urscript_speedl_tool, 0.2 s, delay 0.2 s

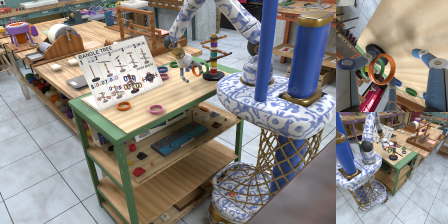R 98 624 1458, 46 82 33, -83 28 47, 88, tips 0 -48 147, 50 29 147, -42 27 147. Base. Camera 1560, -4 51 86, 100 7 0

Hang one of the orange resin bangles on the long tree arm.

speedl(in_tool([0.000, 0.000, 0.000, 0.00, 0.00, 0.00]), a=5)
rq_move(82)
set_thumb([0.000, -0.023, 0.000])
set_index([0.017, 0.009, 0.000])
set_middle([-0.023, 0.014, 0.000])
set_base([0.000, 0.000, 0.00])
